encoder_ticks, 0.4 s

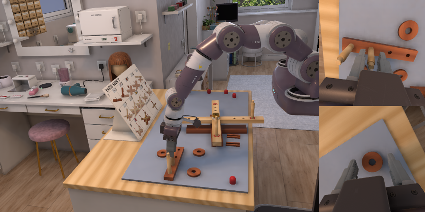R joints 24 74 14 41 2 30 -5, 639 -440 51, 35 -14 -93, -35 -94 1, 66. L joints 18 47 26 71 5 29 -22, 534 333 88, 13 0 -99, 0 -100 0, 29. Torso joints 782. Base. Camera 269 1273 703, 28 -88 -40, -96 -26 -8
2320,2889,2205,2512,2070,2384,1989,66,2253,2578,2348,2852,2099,2381,1798,29,782,0,0,2048

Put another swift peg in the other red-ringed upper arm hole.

2320,2889,2205,2512,2070,2384,1988,66,2253,2586,2351,2848,2100,2372,1797,29,782,0,0,2048
